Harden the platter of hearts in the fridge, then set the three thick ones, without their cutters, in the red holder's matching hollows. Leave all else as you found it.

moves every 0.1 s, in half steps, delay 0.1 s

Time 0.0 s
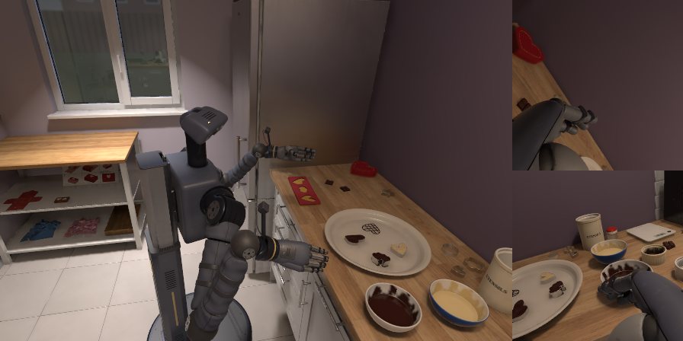C527 R538651413540564565590487458096t515488623i521606624m504606625r487607622l472604602e464697385 L558634552565488425424486437096t515512623i521394624m504394625r487393622l472396602e463698598

hold
R500496500 L500496500
R500486500e500486500 L500486500e500486500
R500474500e499474501 L500474500e499472499
R500462500e499462501 L500462500e499462499
R499452501e502454496 L499452501e503456500
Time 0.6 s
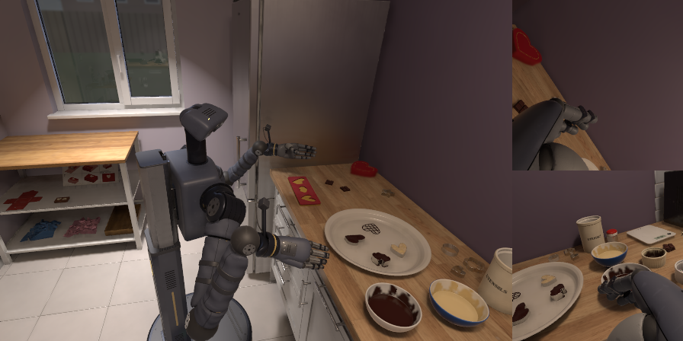C527 R538647413540564565590487458096t515488623i521606624m504606625r487607622l472604602e464694385 L559630552565488425424486437096t515512623i521394624m504394625r487393622l472396602e463694598

R500446500e506448492 L500444500e507450502
R500452500e504452496 L499450499e504454502
R500458500e500458500 L499458499e500458500
R500460500e499460501 L500460500e497460500
R499458499e499458501 L501460501e499458501
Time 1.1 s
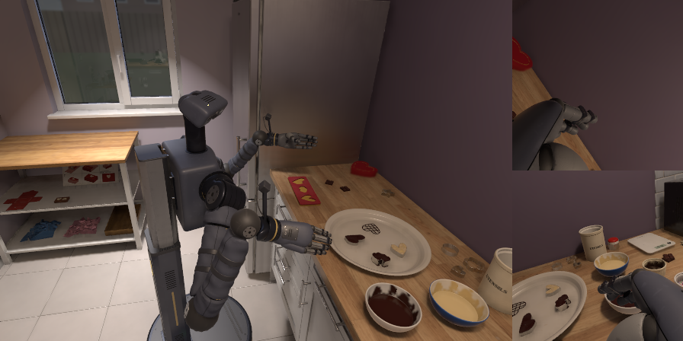C527 R538634413540564565590487458096t515488623i521606624m504606625r487607622l472604602e465682384 L558616552565488424424486437096t515512623i521394624m504394625r487393622l472396602e464682598

R499458499e499458501 L500460500e499458501
R500456500e501456499 L500456500e500458500
R500458500e500458500 L499458501e500458500
R500458500e500460500 L499458501e500460500
R499460501e499460501 L500460500e499460499
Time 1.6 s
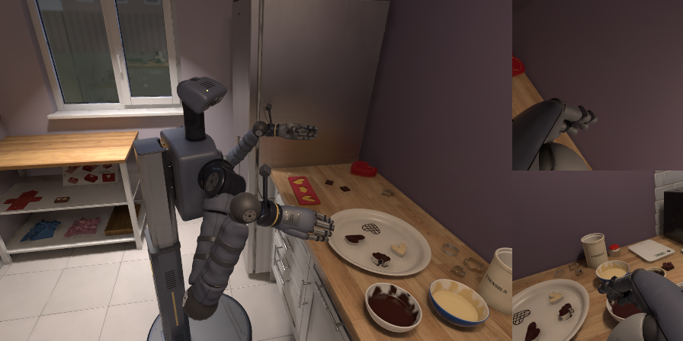C527 R538622413540564565590487458096t515488623i521606624m504606625r487607622l472604602e465670384 L558605552565489425424486437096t515512623i521394624m504394625r487393622l472396602e464671598

R499458501e500458500 L500458500e500458500
R500460500e499460501 L500462500e499460499
R500470500e496468510 L500468500e493464498
R500484500e494482511 L500482500e493476498
hold
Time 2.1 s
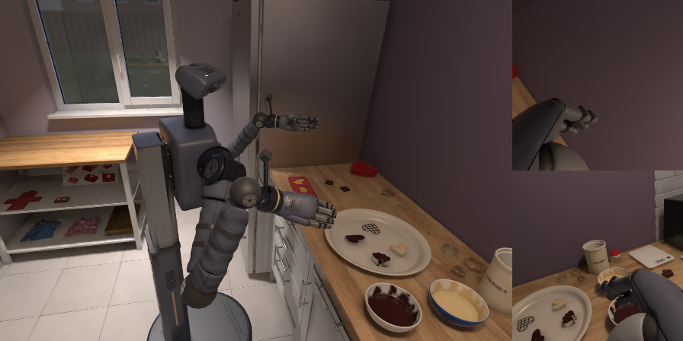C527 R538613413540564565590487458096t515488623i521606624m504606625r487607622l472604602e464660385 L559595552565488425424486437096t515512623i521394624m504394625r487393622l472396602e463660598

hold
L500498500
hold
R500498500
R506500497 L501502499t500493501i500507501m500507500r500508500l500505503
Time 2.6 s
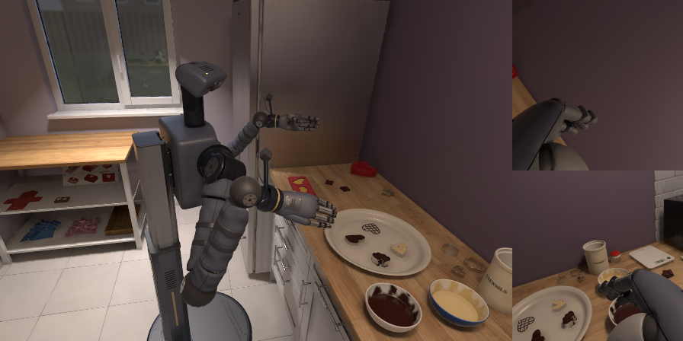C527 R538613413540564565590487458096t515488623i521606624m504606625r487607622l472604602e464659385 L559595552565488425424486437096t515512623i521394624m504394625r487393622l472396602e463659598

R521504491500504500500 L506508494501498501500t500489501i500512501m500512500r500512500l500509505
R544510483501508501500 L512520489503496500500t500488501i500513501m500512500r500512500l500509504
R568518473503512503500 L517530483504494502500t500488500i500511500m500512500r500512500l501510504
R586524468503516503500 L522540479506492503500t500488500i500511500m500512500r500512500l501508503
R596528464504518502500 L527548474506490503500t500494500i500502500m500502500r500506500
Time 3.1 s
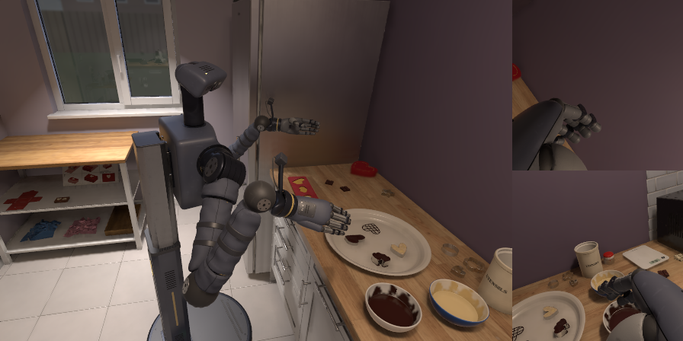C527 R549616409543564564587489452096t515488623i521606624m504606625r487607622l472604602e466658384 L561600550567491426426487434072t515497624i521411626m504409625r488409622l472408608e463662595

R601528467504518502500 L530556471506488503500t501476498i500512499m500506499r500505500l500506501
R604530475503520503500 L530560468508488503500t500496500i500502500m500501500
R605532491503522503500 L526562467508488503500t501479497i500513499m500509499e499522465
R604534511504524502500 L526562467508488503500t499509500i500497500m500502500e500510483
R601534533504524502500 L525562468508488503500i500497500e503502492
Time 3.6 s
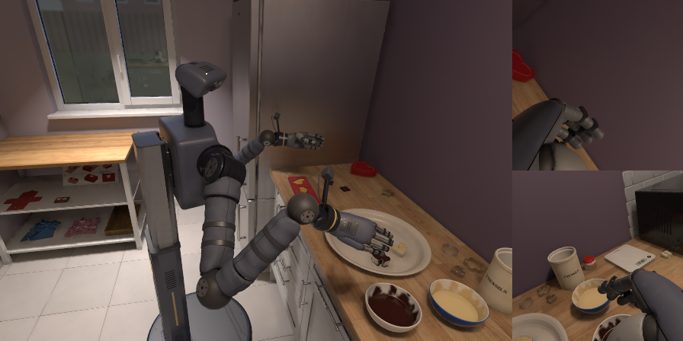C527 R576624403551563558578494438096t515488623i521606624m504606625r487607622l472604602e475654380 L569616541575498434434490426042t516477623i521423625m504418625r488416622l473415609e464669584

R597534549503524503500 L526562469507488504500t499513501e505508479
R589536558503524503500 L525562468508488506500e502518459
R582540568506526503500 L526562467510488504500e501522446
R572542578506526503500 L526562467508486503500e501522443
R562544588506528503500 L525564468508486503500
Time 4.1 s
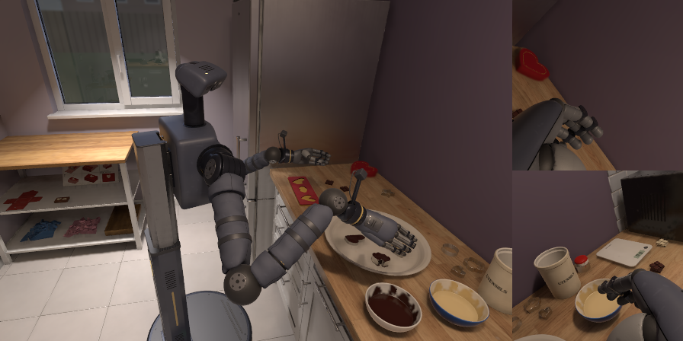C527 R601634417561563548563499422096t515488623i521606624m504606625r487607622l472604602e493646377 L577633533582505443443494418057t515489624i521417625m504417625r488416622l472415609e465673575

R541544586506528503500e592424498 L523558469507488504500
R514542572506526503500 L519548476506490503500
R492542558506524506500e559472518 L515538480506492503500
R479542553506524506500e547540543 L512536480506492503500e502502473
R459546556507524504500e534580559 L513536479506492503500e509498486
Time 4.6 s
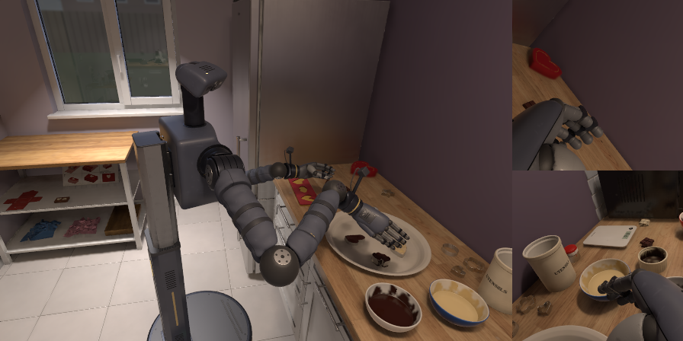C527 R607645435569563535542504409096t515488623i521606624m504606625r487607622l472604602e515632378 L582647526587511451451498413057t515489624i521417625m504417625r488416622l472415609e465677562

R448548556507524504500e523578558 L515538480506492503500e513494496
R452536543504518504500 L512528486e514492500
R467522526503512503500 L506516492503496500500e510494502
R483510511 L502508496
L500500497500500500500
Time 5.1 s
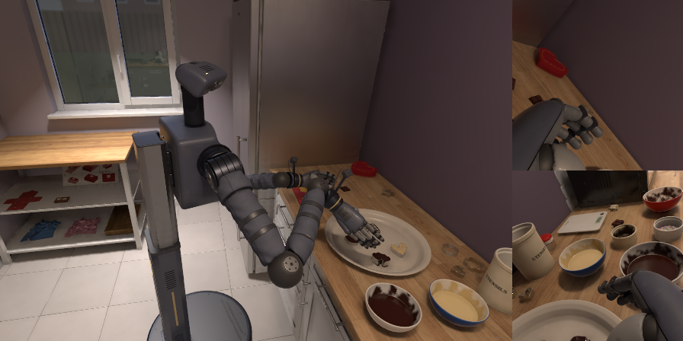C527 R597655446573564525525509404096t515488623i521606624m504606625r487607622l472604602e521647391 L585654523589514457456501410057t515489624i521417625m504417625r488416622l472415609e467675561

hold
hold
hold
R499500501
L500500503
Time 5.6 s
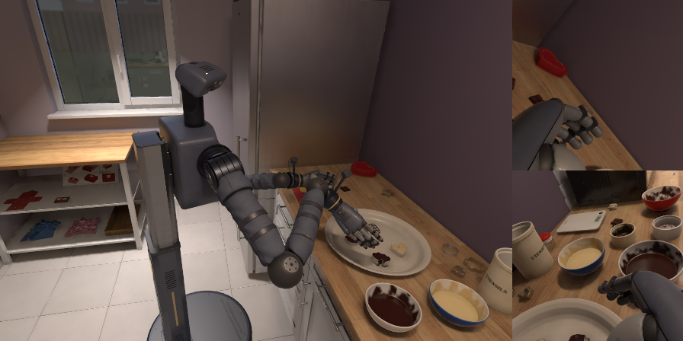C527 R597655446573564526526509404096t515488623i521606624m504606625r487607622l472604602e521648391 L585654523589514456456500410057t515489624i521417625m504417625r488416622l472415609e468675561

hold
hold
L500498500
B499500497
B498500489
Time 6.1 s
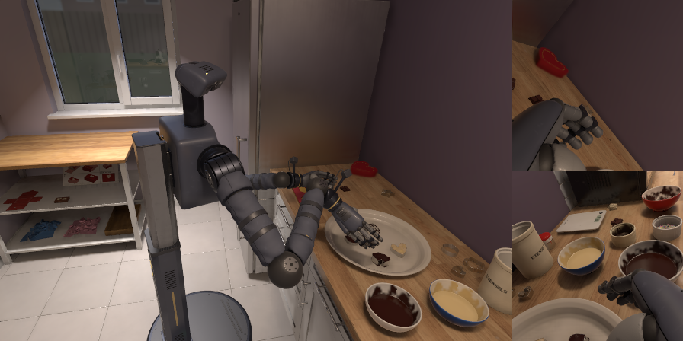C527 R597655446573564526526509404096t515488623i521606624m504606625r487607622l472604602e521648391 L585654523589514456456500410057t515489624i521417625m504417625r488416622l472415609e468675561

B496500478
R499500496 B493500468
L499498496 B491500459
B489500450
R497498497 L497500497 B488501442
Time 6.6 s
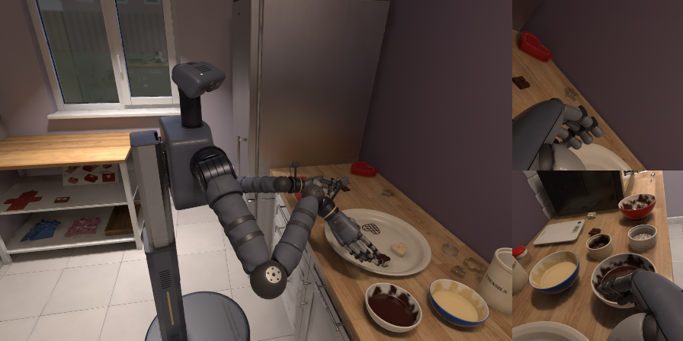C527 R586655424575564516513509401096t515488623i521606624m504606625r487607622l472604602e504648380 L585654502583514445445500417057t515489624i521417625m504417625r488416622l472415609e473675554

L499500499 B486501435
B485501430
B484501425
R497498500 B483501421
B483501419
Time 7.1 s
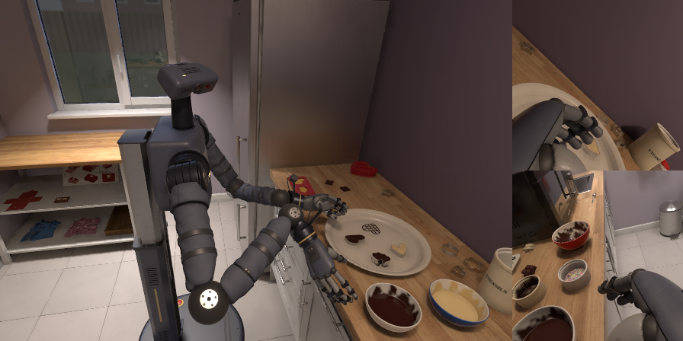C527 R560655388577564498490509401096t515488623i521606624m504606625r487607622l472604602e474648365 L577654464568514428427500432057t515489624i521417625m504417625r488416622l472415609e480675543

B483501418
L500500500 B482501418
L500500500 B482501419
B483501422
B485501426
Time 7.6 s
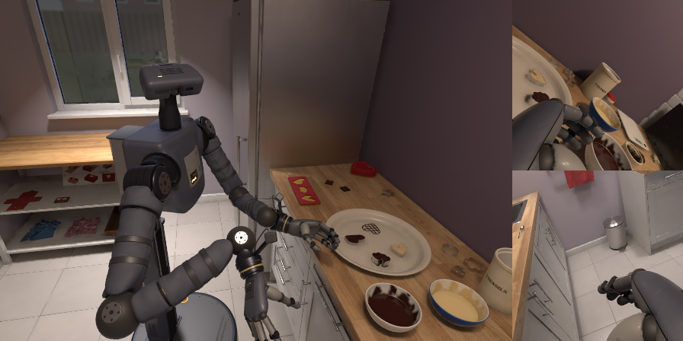C527 R515655352573564475461509408096t515488623i521606624m504606625r487607622l472604602e426648357 L554654420543514411410500457057t515489624i521417625m504417625r488416622l472415609e485675524

B486501432
B487501439
B488501447
R501500501 L501500504 B490501455
B492501464
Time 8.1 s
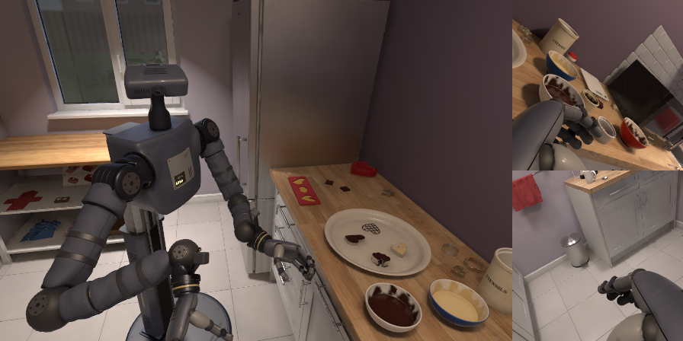C527 R472655334565564458440509421096t515488623i521606624m504606625r487607622l472604602e382648362 L526654391520514403402500480057t515489624i521417625m504417625r488416622l472415609e485675507

R504500502 B494501473
B497501484
R504500502 L504500502 B498501493
R504500502 B495501498
L503500503 B488501499
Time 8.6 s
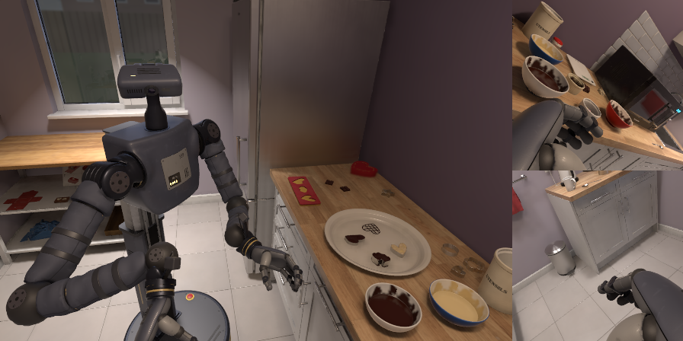C527 R462655332562564455435509424096t515488623i521606624m504606625r487607622l472604602e374648364 L519654385514514402401500486057t515489624i521417625m504417625r488416622l472415609e484675503

B478501498
B469501497
B460500497
B453500497
B446500494
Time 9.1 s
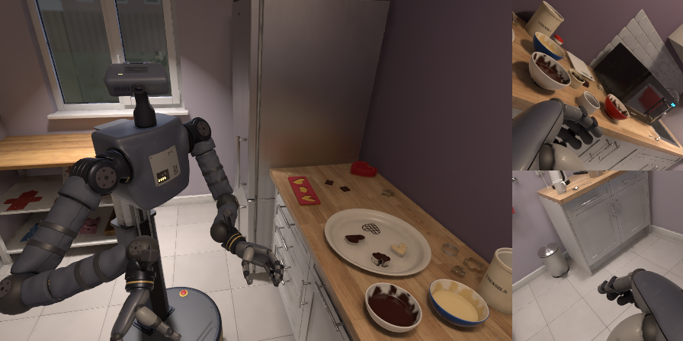C527 R446655339561564454434509426096t515488623i521606624m504606625r487607622l472604602e361648371 L504654391513514402401500487057t515489624i521417625m504417625r488416622l472415609e473675509

B441501492
B436501491
B432501491
B430501491
B429501491
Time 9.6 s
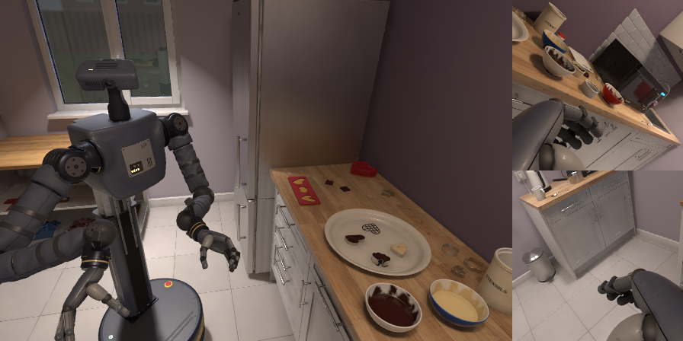C527 R411655354560564452431509428096t515488623i521606624m504606625r487607622l472604602e329648389 L471654404509514401400500491057t515489624i521417625m504417625r488416622l472415609e445675523

B429500491
L500500500 B431500491
B434501490
B438501490
B442500493
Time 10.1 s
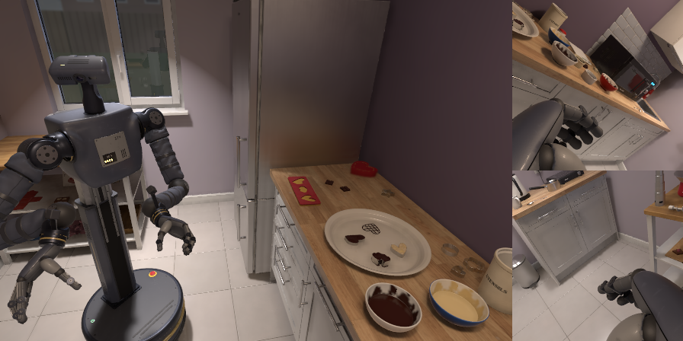C527 R374655372558564449429509431096t515488623i521606624m504606625r487607622l472604602e293648410 L436654420505514401400500495057t515489624i521417625m504417625r488416622l472415609e414675539

B449500494
B456500493
B464500494
B472500496
B481500497
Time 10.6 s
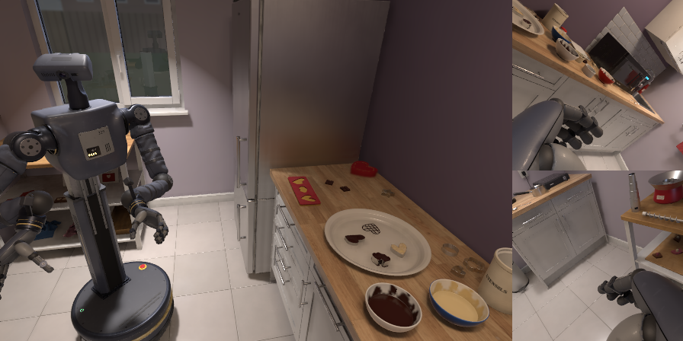C527 R350654385557564448427509432096t515488623i521606624m504606625r487607622l472604602e268648426 L413654432503514401400500497057t515489624i521417625m504417625r488416622l472415609e393675552

B490500498
B496500501
B496500509
B493500520
R500498503 L500498503 B488500531
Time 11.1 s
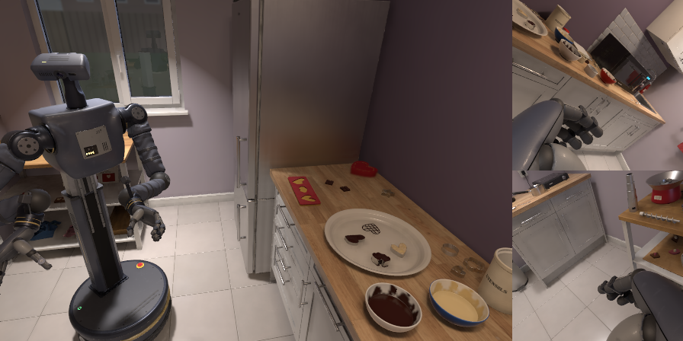C527 R350655388557564449428509431096t515488623i521606624m504606625r487607622l472604602e264648429 L412655435505514401400500495057t515489624i521417625m504417625r488416622l472415609e388675556

R500496506 B484499542
L500498506 B480499552
B478499560
R501500501 B475498566
L499498501 B473498574
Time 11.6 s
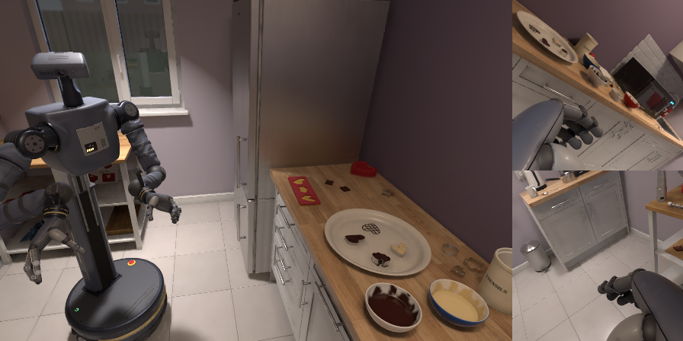C527 R369655403565564460441509419096t515488623i521606624m504606625r487607622l472604602e277648428 L422654460522514403403500478057t515489624i521417625m504417625r488416622l472415609e378675573

R500498503 B471498578
B470498580
B469497582
L500500500 B469497583
R500500500 B469497580
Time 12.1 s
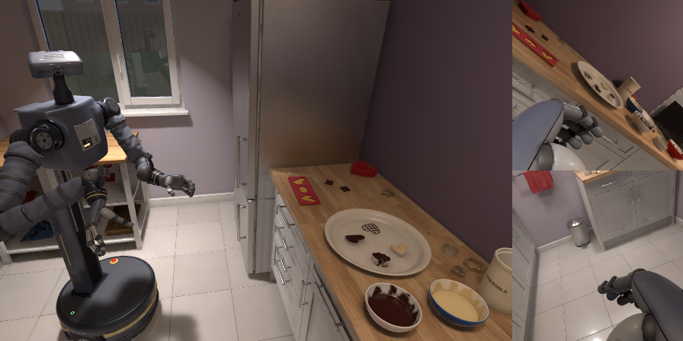C527 R398655437575564483470509405096t515488623i521606624m504606625r487607622l472604602e304649432 L429654509552514416415500448057t515489624i521417625m504417625r488416622l472415609e349676603

B471498576
B472498572
B474498567
B477498561
R499500499 L500500497 B480498552
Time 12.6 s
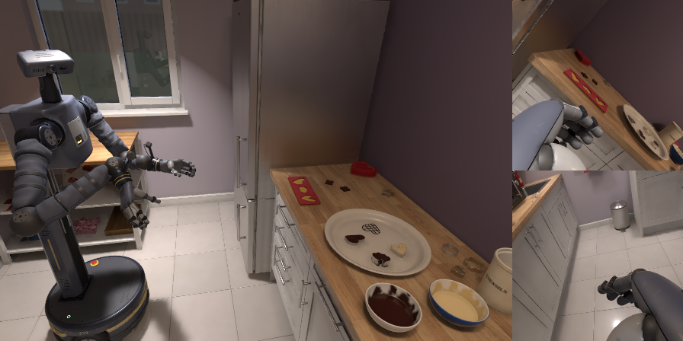C527 R410655468577564501494509401096t515488623i521606624m504606625r487607622l472604602e320649439 L423654545571514430430500429057t515489624i521417625m504417625r488416622l472415609e326676616

B483499543
R500500497 B487499532
L500500497 B491499523
B495499514
R501502499 L501502499
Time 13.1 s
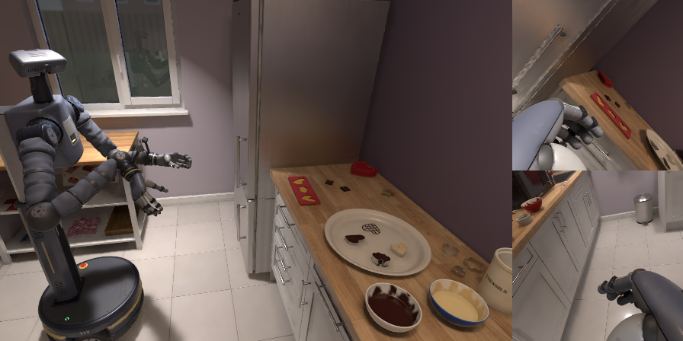C527 R413654485576564511507509401096t515488623i521606624m504606625r487607622l472604602e329648446 L416654563579514440440500420057t515489624i521417625m504417625r488416622l472415609e309675622

L501500499
L501500499
hold
hold
B500500500
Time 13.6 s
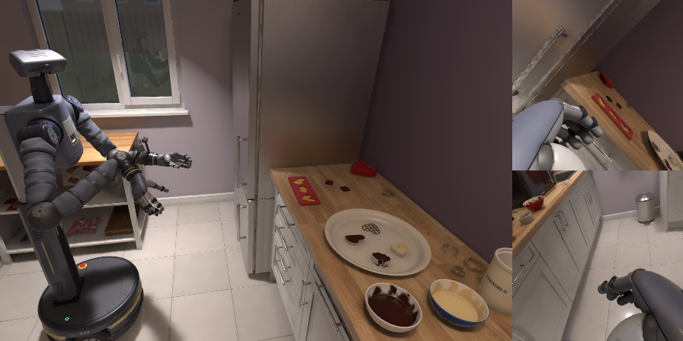C527 R414655485576564512507509401096t515488623i521606624m504606625r487607622l472604602e329648446 L417654563579514441440500420057t515489624i521417625m504417625r488416622l472415609e308676622

B506500506
B518500517
B532501532
R513504507 L510506507 B543502546
R513504510 B553503554
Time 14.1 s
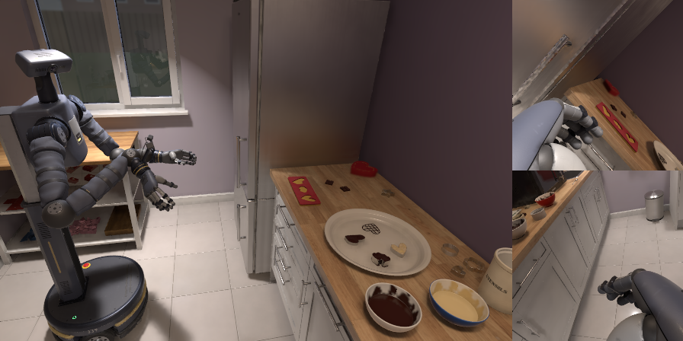C527 R425654496576564516513510401096t515488623i521606624m504606625r487607622l472604602e340648450 L424654574583514445445501417057t515489624i521417625m504417625r488416622l472415609e312675625

B560504559
L498500504 B563504562
B563504561
L499500501 B560504557
B554503551
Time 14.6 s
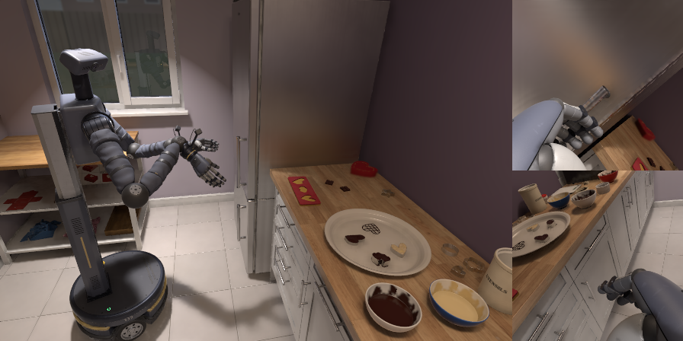C527 R469655551569564533536509407096t515488623i521606624m504606625r487607622l472604602e399648488 L449655626593514466466500406057t515489624i521417625m504417625r488416622l472415609e328676651

R496498501 B544503541
B532502529
R493496493 L493494493 B519501516
R493496490 L495494489
hold
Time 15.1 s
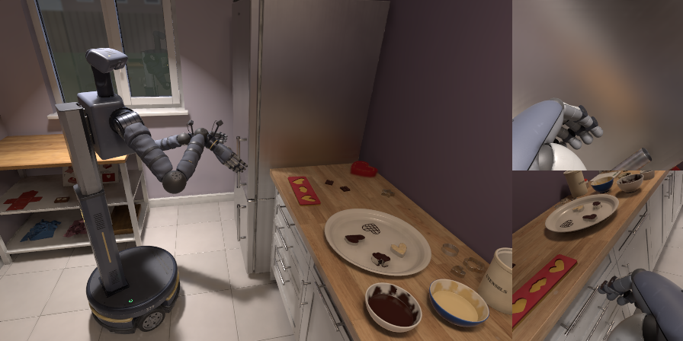C527 R483655576566564539545509411096t515488623i521606624m504606625r487607622l472604602e419649507 L456655649596514475475500403057t515489624i521417625m504417625r488416622l472415609e332676661

hold
hold
R501500504
hold
hold
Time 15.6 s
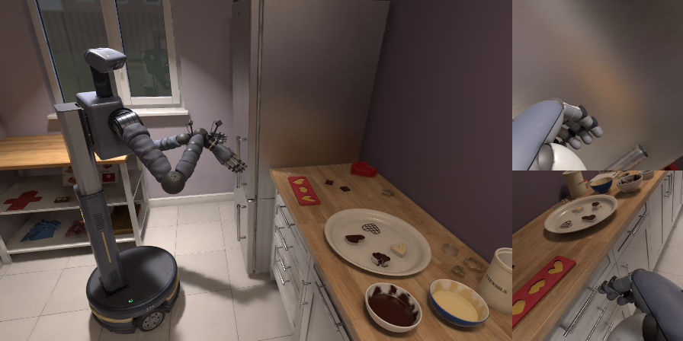C527 R482655575566564540545509411096t515488623i521606624m504606625r487607622l472604602e419648506 L456654648596514475475500403057t515489624i521417625m504417625r488416622l472415609e333676661

L499498499
hold
hold
L507508504500504500500t500497500i500501500r500503500l500502500
L517518506500510500500t501491500i500504500m500502500
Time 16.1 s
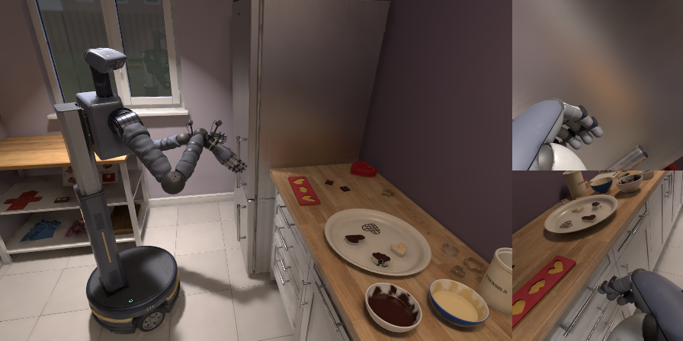C527 R482655575566564540545509411096t515488623i521606624m504606625r487607622l472604602e419648506 L456654648596514475475500403057t515489624i521417625m504417625r488416622l472415609e333676661

L528530512500518500500t500498500i500502500
L538540516500524500500t501492499i500504500m500502500
L546550519500528500500t500503500i500499500
L552552517500530500500i500499500
L555546505499528501500i500499500
